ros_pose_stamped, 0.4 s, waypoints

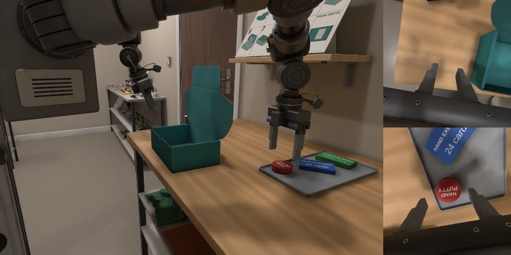R 564 -392 67, 0 0 -100, -23 -97 0, 78. L 412 103 136, 33 -8 -94, -23 -97 0, 35. Base. Camera -18 -725 297, 58 77 -26, 80 -60 0
right_pose: {position: {x: 0.5644, y: -0.3920, z: 0.0670}, orientation: {x: -0.993, y: 0.118, z: -0.002, w: 0.001}}
right_gripper: {position: 0.0779}
left_pose: {position: {x: 0.4116, y: 0.1026, z: 0.1360}, orientation: {x: 0.978, y: -0.114, z: 0.173, w: 0.021}}
left_gripper: {position: 0.0348}
base: {forward: 0.0000, left: 0.0000, turn_left: 0.000}

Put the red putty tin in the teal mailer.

right_pose: {position: {x: 0.5625, y: -0.3934, z: 0.0279}, orientation: {x: -0.993, y: 0.118, z: -0.001, w: 0.001}}
left_pose: {position: {x: 0.4120, y: 0.1024, z: 0.1358}, orientation: {x: 0.978, y: -0.114, z: 0.173, w: 0.021}}
